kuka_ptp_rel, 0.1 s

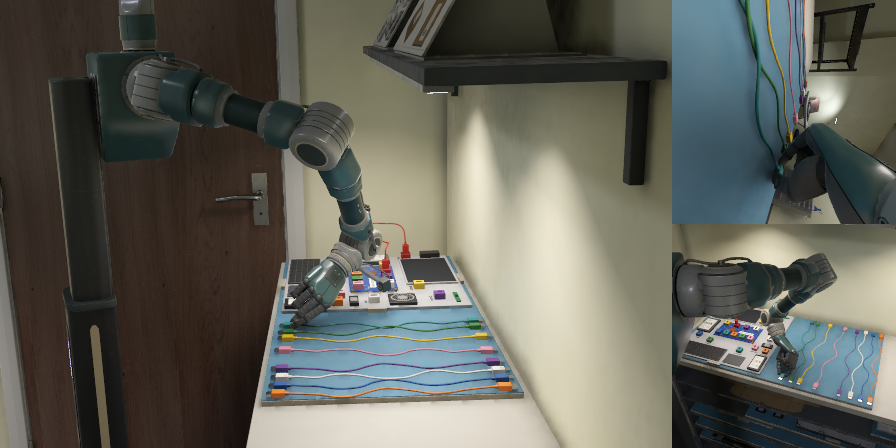R joints 74 43 -129 86 103 -94 139, 278 -280 25, -68 29 -67, -40 -92 1, 4, tips 15 33 124, 16 60 125, 6 44 67, -10 41 59, -21 40 54. Torso joints 855. Camera -209 -1780 593, 35 91 -23, 93 -37 -3

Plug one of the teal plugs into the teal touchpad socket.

PTP_REL {A1 1.05, A2 -0.12, A3 0.09, A4 0.98, A5 -0.48, A6 -0.60, A7 0.49}
GRIP(0.0)
SET_thumb({thumb_x 0.8, thumb_y 1.5, thumb_z -0.9})
SET_index({index_x 0.9, index_y -1.6, index_z -0.8})
